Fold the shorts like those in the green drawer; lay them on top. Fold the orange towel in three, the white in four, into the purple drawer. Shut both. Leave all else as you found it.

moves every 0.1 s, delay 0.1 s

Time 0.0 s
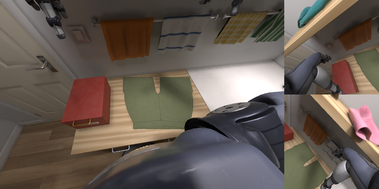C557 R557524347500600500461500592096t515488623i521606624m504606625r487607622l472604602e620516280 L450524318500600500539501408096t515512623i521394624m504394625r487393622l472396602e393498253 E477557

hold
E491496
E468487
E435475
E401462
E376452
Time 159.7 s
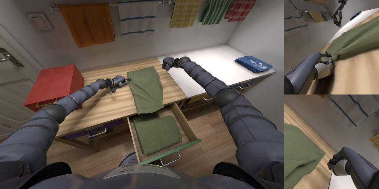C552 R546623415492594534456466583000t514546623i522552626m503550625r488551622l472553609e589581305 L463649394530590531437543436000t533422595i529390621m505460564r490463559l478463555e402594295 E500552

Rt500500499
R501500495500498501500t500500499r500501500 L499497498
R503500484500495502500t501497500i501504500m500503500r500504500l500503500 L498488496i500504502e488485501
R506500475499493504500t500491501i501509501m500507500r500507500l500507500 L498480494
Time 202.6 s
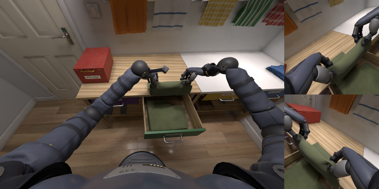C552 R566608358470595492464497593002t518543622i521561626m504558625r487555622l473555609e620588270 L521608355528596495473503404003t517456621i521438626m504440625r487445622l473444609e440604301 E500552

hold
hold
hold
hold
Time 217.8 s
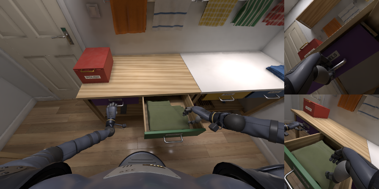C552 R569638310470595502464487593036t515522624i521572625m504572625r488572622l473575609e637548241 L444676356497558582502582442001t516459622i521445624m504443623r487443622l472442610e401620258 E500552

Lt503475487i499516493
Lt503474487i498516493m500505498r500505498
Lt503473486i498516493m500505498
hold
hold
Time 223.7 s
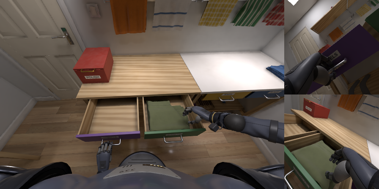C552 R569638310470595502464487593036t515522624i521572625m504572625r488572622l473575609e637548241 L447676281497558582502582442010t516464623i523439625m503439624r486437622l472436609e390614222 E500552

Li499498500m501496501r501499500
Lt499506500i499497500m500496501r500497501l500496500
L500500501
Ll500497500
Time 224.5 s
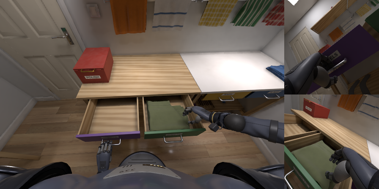C552 R569638310470595502464487592036t515522624i521572625m504572625r488572622l473575609e637548241 L447676281497558582502582443031t515476624i521430625m504430625r487429622l473427609e390614222 E500552

hold
L500499500t500504500i500496500m500496500r500496500l500496500
L500498498
L500496495t500504500i500496500m500496500r500496500l500496500
L500494492
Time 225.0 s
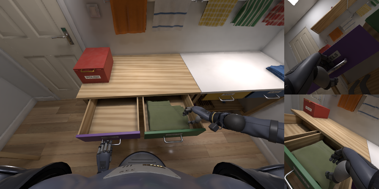C552 R569638310470595502464487592036t515522624i521572625m504572625r488572622l473575609e637548241 L447675280497557582502582443043t515482624i521425625m504424625r487424622l473421609e390614222 E500552

R500499500500500499500 L500490491t501502500i500498500r500498500
R499498501501500498500 L500486490m500499500l500499500
L501487492
R499499501 Lt500501500
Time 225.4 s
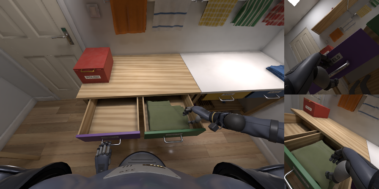C552 R569638310471596502464487592036t515522624i521572625m504572625r488572622l473575609e637548241 L447671277497558582502582442047t515484624i521422625m504422625r487421622l473420609e388612220 E500552

R500500501500500499500
hold
hold
hold
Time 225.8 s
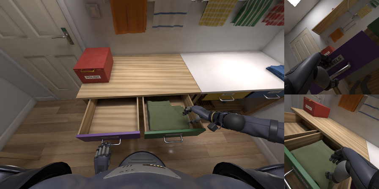C552 R568638311472596503464487592036t515522624i521572625m504572625r488572622l473575609e637549241 L447670276497558582502582442048t515485624i521422625m504422625r487421622l473419609e388611220 E500552

R497497503502500497500t500499500i500501500m500501500r500501500l500501500 L500487499
R495495507504500493500t500498500i500502500r500502500l500502500 L500474500i500499500l500499500
R495493509504500490500 L499467501
R495492509504499490500i500502500m500501500 L499465504t500501500m500499500r500499500
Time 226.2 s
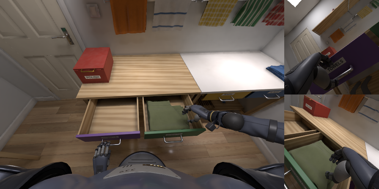C552 R568637312477597506463486592037t515521624i521573625m504573625r488573622l473575609e637552240 L447664276497558582502582442048t515485624i521422625m504422625r487421622l473419609e385609220 E500552

R493491510505499491500 L500464508e485486507
R491490514505500492500t500498500i500502500m500502500r500502500l500502500 L501466514500501500500
R490489518505502494500 L501470524499501500500
R489487521505503497500t500498500i500502500m500502500r500502500l500502500 L501474533497501500500t500501500i500499500m500499500r500499500l500499500
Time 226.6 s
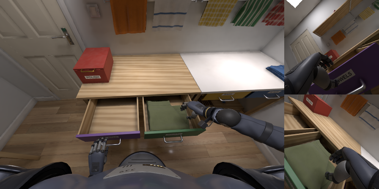C552 R565633317490599512461485591040t515520624i521575625m504574625r488575622l473577609e635569235 L447649279497558581502581442050t515486624i521421625m504421625r487420622l473418609e379603222 E500552

R488486523504504500500 L501476540497501500500
R487484525504504501500t500498500i500502500m500502500r500502500l500502500 L501477544497502500500
R487484526505504501500 L502478546497502500500
R487484526505505501500t500498500m500502500 L502479546496501500500t500501500i500499500
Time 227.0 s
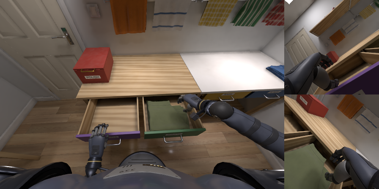C552 R560627327493598518465480592044t515518624i521577625m504576625r488577622l472579609e630585239 L448639295499562579501579438051t515486624i521420625m504420625r487420622l473417609e375599229 E500552

R488483525504505502500l500501500 L503479546496501499500e498499524
R488482525504504502500t500498500i500501500r500501500l500501500 L504479545497501499500e499500525
R488482525504504501500 L504479545497501500500e501501525
R488482525504504501500i500502500m500501500r500502500l500501500 L504479545497501500500i500499500m500499500r500499500l500499500
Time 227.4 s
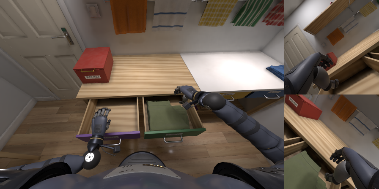C552 R556621337492597524471475592047t514516624i521577625m504578625r488578622l472580609e623596249 L450631312500566575500575434052t515487624i521420625m504420625r487420622l473417609e374598238 E500552

R488482524504504501500l500501500 L504479545497501500500
R488481524504503501500t501499500m500502500l500502500 L504480544497501500500
R488481524504503501500m500501500l500501500 L504480544497501500500e506501530
R489481524504504501500i500501500m500501500r500501500l500501500 L504479544497501500500t500501500m500499500r500499500l500499500e507498533
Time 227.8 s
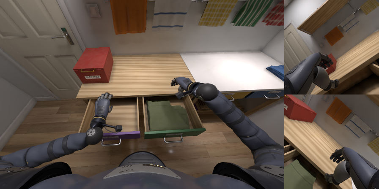C552 R550612349493595530477469592050t515515624i521579625m504579625r488580622l472582609e615602260 L452621334501569572499572431053t515487624i521419625m504419625r487419622l473416609e376600249 E500552

R488480524504504501500t500499500 L503478543497501500500
R488478523504504501500m500501500l500501500 L504475540497501499500
R488474521504504501500t500499500 L504470536498501500500
R488470520504504501500 L505466532498501500500
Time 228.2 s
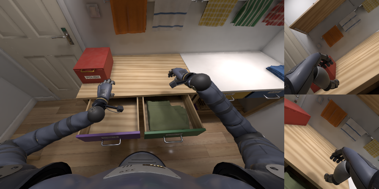C552 R545603360493593536483463591051t515514624i521580625m504580625r488580622l472583609e606605272 L454612352502573569498569427054t515488624i521419625m504418625r487418622l473415609e380599263 E500552

R487467519504504500500 L504462528e507487531
R487466519504504500500t500499500i500501500m500501500r500501500l500501500 L504459526499500500500
R487465519504503501500 L504459526499500500500
R487465518504503501500 L505459526499501500500
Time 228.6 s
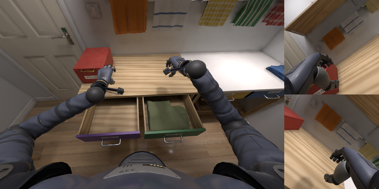C552 R540590368495591542488458590052t515513624i521580625m504581625r488581622l472583609e598602285 L455596365502574567497567426054t515488624i521419625m504418625r487418622l473415609e383595276 E500552

R487465518504504500500 L505459525498501500500
R487465518504504500500t500499500i500501500r500501500 L505458525e511479529
R487464518504503500500 L505458525499500500500e512477528
R489463518504503501500 L505457524499500500500
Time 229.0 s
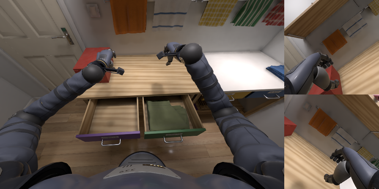C552 R535575377497588547493453588054t515513624i521581625m504581625r488581622l472584609e589595297 L458579376503576565496565424054t515488624i521419625m504418625r487418622l473415609e389587289 E500552

R490460517504503501500 L506456523
R491459517504503500500 L507454521499500500500
R492456517504503500500 L508453520
R493455517504503500500 L508452519e519470523
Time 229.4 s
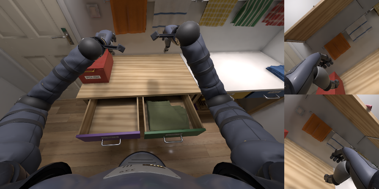C552 R530558385499586552498448586055t515512624i521582625m504581625r488582622l472584609e580585306 L460560386503577563496563423054t515488624i521419625m504418625r487418622l473415609e396578300 E500552

R493455516504502500500 L509452519500500500500e519468521
R493455516504502500500 L509451518499500500500e521467519
R493454516505502500500 L509452518e523467517
R493454516505502500500e490459509 L508452519e523465516
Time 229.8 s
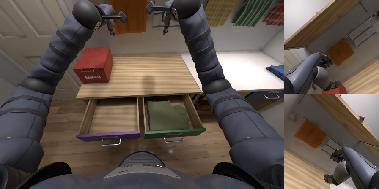C552 R527539392501583556501444583055t515512624i521582625m504581625r488582622l472584609e573571314 L464540394503578562496562422054t515488624i521419625m504418625r487418622l473415609e405564310 E500552

R493455516504503500500e492456507 L508452519500500500500
R494458515504503500500e490459505 L508454517
R496474509 L506471510500500500500
R498491503
